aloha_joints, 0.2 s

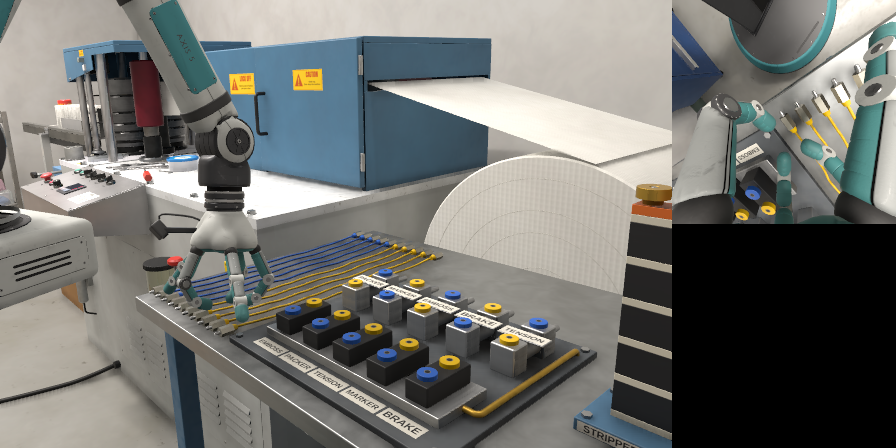R joints 29 17 138 -14 33 1, 316 -179 846, -18 -5 -98, 94 -31 -16, 41, tips 0 -28 133, 113 -37 129, 17 22 132, -17 23 132, -113 -37 129. Torso joints 654. Base. Camera -289 -756 1189, 82 50 -26, 51 -86 -3
[0.508, 0.304, 2.416, -0.239, 0.571, 0.017, 0.26, 0.000, -0.028, 0.133, 0.113, -0.037, 0.129, 0.017, 0.022, 0.132, -0.017, 0.023, 0.132, -0.113, -0.037, 0.129, 0.654, 0.000, 0.000, 0.000]

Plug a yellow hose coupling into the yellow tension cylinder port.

[0.503, 0.357, 2.415, -0.278, 0.517, 0.055, 0.26, 0.000, -0.028, 0.133, 0.113, -0.037, 0.129, 0.017, 0.023, 0.133, -0.017, 0.023, 0.133, -0.113, -0.037, 0.129, 0.654, 0.000, 0.000, 0.000]
